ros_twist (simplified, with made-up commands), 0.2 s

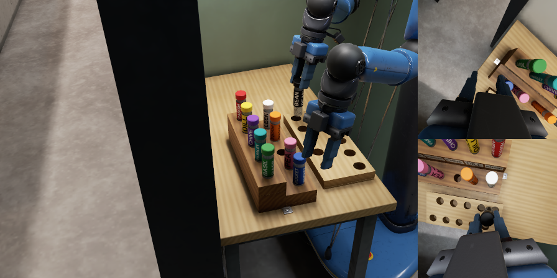R 350 64 174, 26 8 -96, 31 -95 0, 29. L 442 391 174, 27 13 -96, 43 -90 0, 44. Base. Camera 808 1116 832, -14 -79 -60, -97 23 -8

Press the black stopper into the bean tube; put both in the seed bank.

right_twist: {linear: {x: 0.097, y: 0.206, z: 0.021}, angular: {x: 0.05, y: -0.04, z: 0.00}}
right_gripper: {position: 0.020}
left_twist: {linear: {x: 0.000, y: 0.000, z: 0.000}, angular: {x: 0.00, y: 0.00, z: 0.00}}
left_gripper: {position: 0.044}
cmd_vel: {linear: {x: 0.000, y: 0.000}, angular: {z: 0.00}}
